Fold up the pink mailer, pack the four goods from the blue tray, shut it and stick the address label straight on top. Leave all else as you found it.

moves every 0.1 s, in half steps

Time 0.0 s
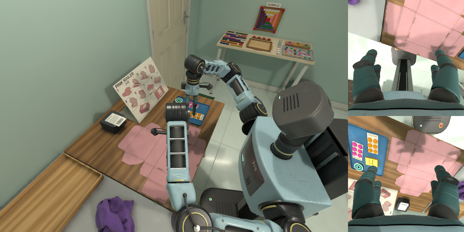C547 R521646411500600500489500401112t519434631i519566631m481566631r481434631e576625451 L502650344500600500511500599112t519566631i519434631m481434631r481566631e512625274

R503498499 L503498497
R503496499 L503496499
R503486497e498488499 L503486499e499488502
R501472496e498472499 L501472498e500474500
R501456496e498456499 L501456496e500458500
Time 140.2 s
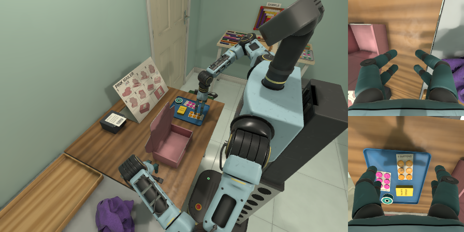C547 R544692456500600500465500406112t518433631i519566631m481566631r481434631e604602487 L473684332515594530460534415035t519526631i519475631m481474631r481526631e522639264

hold
hold
hold
hold
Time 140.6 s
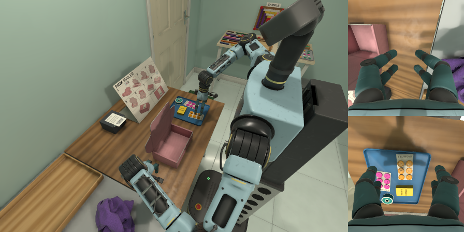C547 R544692455500600500465500406112t518433631i519566631m481566631r481434631e605602487 L474684332515594531460534415035t519526631i519475631m481474631r481526631e522639264

hold
R502510501t500511500i500489500m500489500r500511500
R504520499t500512500i500488500m500488500r500512500
R504528499t500511500i500489500m500489500r500511500
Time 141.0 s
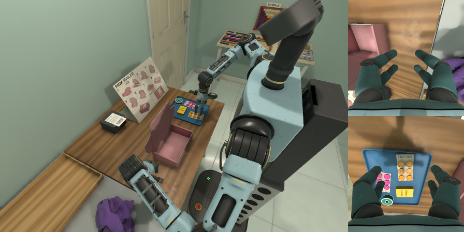C547 R544694456500600500465500406096t518444632i519557632m481557632r481444632e604602487 L474684332515594531460534415035t519526631i519475631m481474631r481526631e522639264

R503532499t500510499i500490499m500490499r500510499
R504532501t500511499i500489499m500489499r500511499
R504532501t500511494i500489496m500489496r500511494
R504532501t500512487i500488488m500488488r500513487
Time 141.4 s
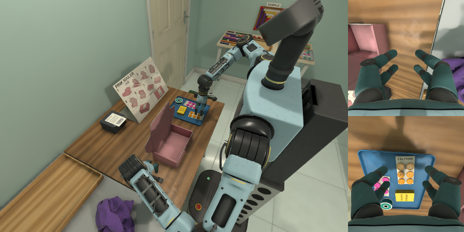C547 R544699456500600500465500406069t518458628i519544629m481544629r481457628e602604487 L474684332515594530460534415035t519526631i519475631m481474631r481526631e522639264

R504532501t500507497i500492499m500492499r500508499e490516499
R502530501t500512497i500481498m500481498r500519497e494520498
R502530501t500501498i500496497m500496497r500502498e492520497
R504530499t500507496i500488495m500488495r500512495e490512499
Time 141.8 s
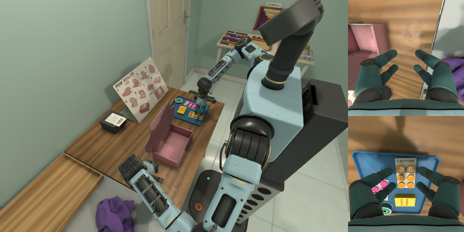C547 R545705456500600500465500406048t518467622i519531624m481531624r481469624e601606486 L474684332515594530460534415035t519526631i519475631m481474631r481526631e522639264

R504530499t500512494i500480491m500480491r500519491
R503528499t500497500i500505500m500505500r500496500
R502528501t500500498i500500498m500499498r500500498
R502526501t500492499i500514501m500514501r500486501
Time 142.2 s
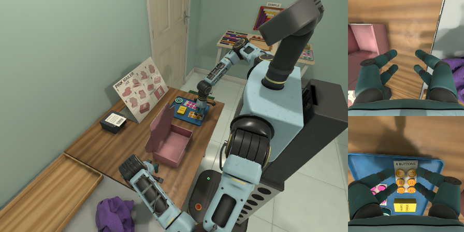C547 R545710456500600500465500406039t518470619i519526621m481526621r481474620e598608486 L474684332515594530460534415035t519526631i519475631m481474631r481526631e522639264

R502528501t500502497i500500498m500500498r500500498
R503526499t500506496i500492496m500492496r500508496
R500528500t500498500i500505500m500506500r500495500
R503530499t500492501i500509498m500510498r500490499
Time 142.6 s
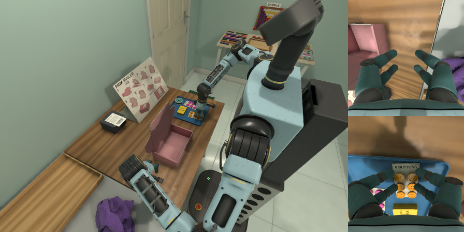C547 R545714456500600500465500406041t518470617i519528620m481528620r481473619e596610486 L474684332515594530460534415035t519526631i519475631m481474631r481526631e522639264

R503534499t500492502i500511499m500511499
R503524499
hold
R502506501
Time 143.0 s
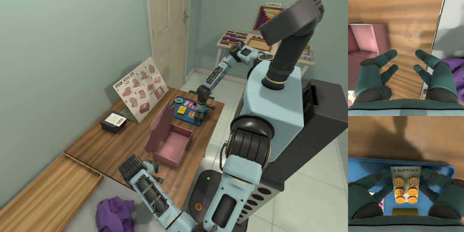C547 R545717456500600500465500406054t518465618i519535618m481535618r481465618e594612485 L474684332515594531460534415035t519526631i519475631m481474631r481526631e522639264

hold
hold
R500506500t500507495i500494495m500494495r500506495
R500508500t500508498i500489497m500489497r500512497
Rt500515494i500477490m500477490r500523490
